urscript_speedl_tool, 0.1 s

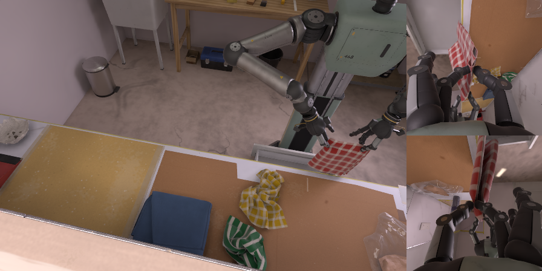R 546 899 651, 61 73 -31, 33 12 94, 0, tips 0 -9 146, 23 77 145, 0 8 148, -23 77 146. L 687 885 616, -28 93 -22, -14 -26 -95, 0, tips 0 6 144, 23 -77 145, 0 -11 147, -23 -84 143. Base. Camera 1979, 0 79 61, 100 -1 0

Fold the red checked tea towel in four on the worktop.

speedl(in_tool([0.028, -0.069, 0.037, -0.13, -0.01, 0.00]), a=5) # right
rq_move(255) # right
set_thumb([0.000, 0.000, 0.000]) # right
set_index([0.000, 0.000, 0.000]) # right
set_middle([0.000, 0.000, 0.000]) # right
set_ring([0.000, 0.000, 0.000]) # right
speedl(in_tool([0.003, 0.084, 0.053, 0.11, 0.05, -0.01]), a=5) # left
rq_move(255) # left
set_thumb([0.000, 0.000, 0.000]) # left
set_index([0.000, 0.000, 0.000]) # left
set_middle([0.000, 0.000, 0.000]) # left
set_ring([0.000, 0.000, 0.000]) # left
set_base([0.000, 0.000, 0.00])
